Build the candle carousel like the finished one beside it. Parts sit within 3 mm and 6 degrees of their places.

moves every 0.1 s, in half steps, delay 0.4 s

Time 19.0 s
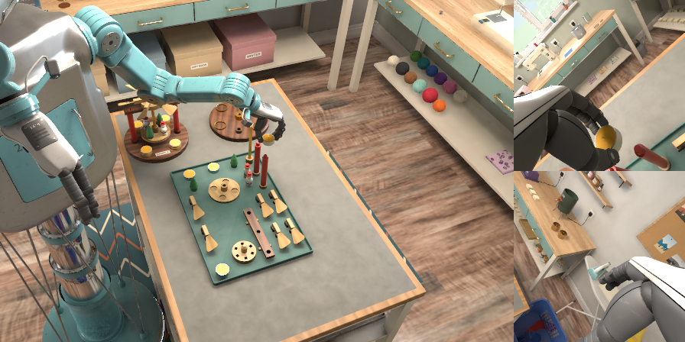C547 R435651374500600500570500429096t515488623i521606624m504606625e364635353 L525754525499600499410499456032t515477625i524429625m506430625e438725543

L479522610500478500500
L469528606502478498500
L467536602502480498500
L467546596502482500500
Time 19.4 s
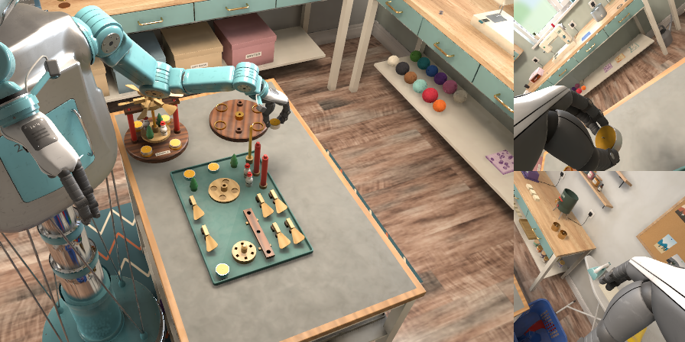C547 R435651374500600500570500429096t515488623i521606624m504606625e364635353 L527757548500600500418499443032t515477625i524429625m506430625e436723548

L471560586500488500500
L475572574500492500500
L483580554e492500504
L488578534
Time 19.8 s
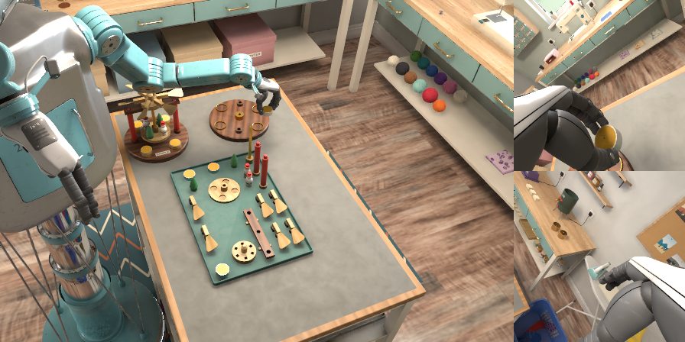C547 R435651374500600500570500429096t515488623i521606624m504606625e364635353 L520766571500600500428500430032t515477625i524429625m506430625e430723551

L494560516
L498542504
L500522500
hold
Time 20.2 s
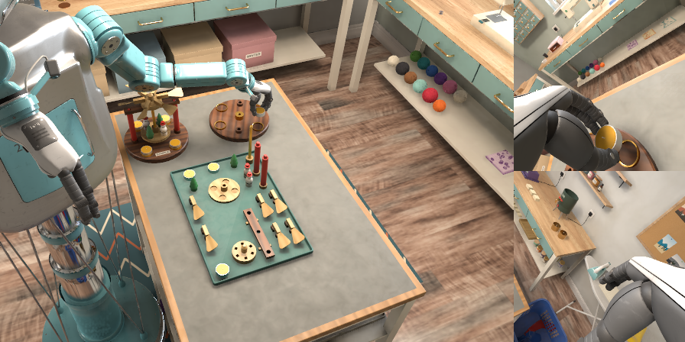C547 R435651374500600500570500429096t515488623i521606624m504606625e364635353 L516782582500600499430499429032t515477625i524429625m506430625e428723552

hold
hold
L500518500
L500536498
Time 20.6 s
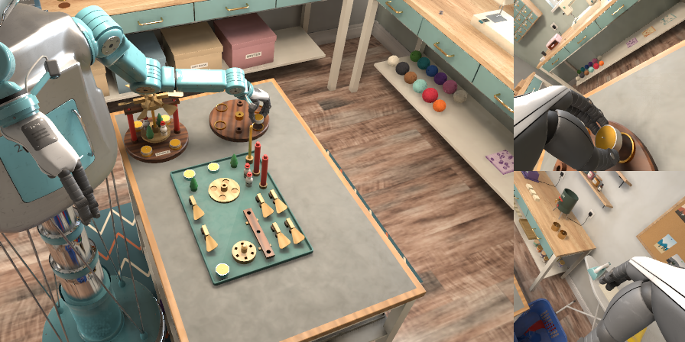C547 R435651374500600500570500429096t515488623i521606624m504606625e364635353 L516786582500600500430500429032t515477625i524429625m506430625e429724550

L500540498
L500530498
hold
L498504500
hold
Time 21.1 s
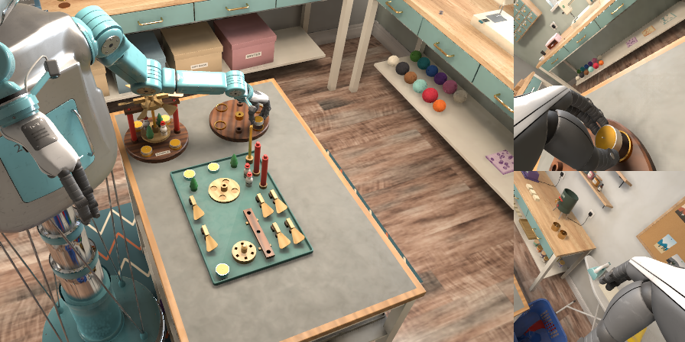C547 R435651374500600500570500429096t515488623i521606624m504606625e364635353 L516792582500600500430500429032t515477625i524429625m506430625e430724549

hold
hold
Lt501496499i500502500m500502499
Lt499500500i500501500m500500501
